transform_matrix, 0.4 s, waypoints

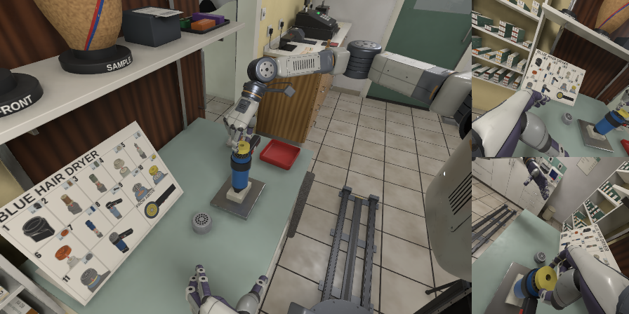R 600 -95 235, 0 0 -100, 17 99 0, 27, tips 15 18 124, 15 76 125, 6 44 64, -9 41 57, -21 40 52. L 449 275 233, 30 -82 -49, -94 -34 0, 96, tips 15 12 123, 21 -106 124, 4 -106 125, -13 -107 122, -28 -104 102. Base. Camera 364 458 688, 32 -70 -64, -90 -44 3
right matrix: -0.986 0.167 0.003 0.600 0.167 0.986 0.002 -0.095 -0.002 0.002 -1.000 0.235; gripper: 0.027; thumb: 0.015 0.018 0.124; index: 0.015 0.076 0.125; middle: 0.006 0.044 0.064; ring: -0.009 0.041 0.057; little: -0.021 0.040 0.052
left matrix: 0.169 -0.940 0.296 0.449 -0.465 -0.341 -0.817 0.275 0.869 0.001 -0.495 0.233; gripper: 0.096; thumb: 0.015 0.012 0.123; index: 0.021 -0.106 0.124; middle: 0.004 -0.106 0.125; ring: -0.013 -0.107 0.122; little: -0.028 -0.104 0.102
base: 0.000 0.000 0.000

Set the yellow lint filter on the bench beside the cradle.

right matrix: -0.984 0.176 0.002 0.566 0.176 0.984 0.006 -0.109 0.000 0.006 -1.000 0.250; gripper: 0.012; thumb: 0.016 0.030 0.122; index: 0.016 0.064 0.123; middle: 0.006 0.044 0.063; little: -0.021 0.041 0.052
left matrix: 0.169 -0.940 0.296 0.449 -0.465 -0.341 -0.817 0.276 0.869 0.001 -0.495 0.234
base: 0.000 -0.001 0.000
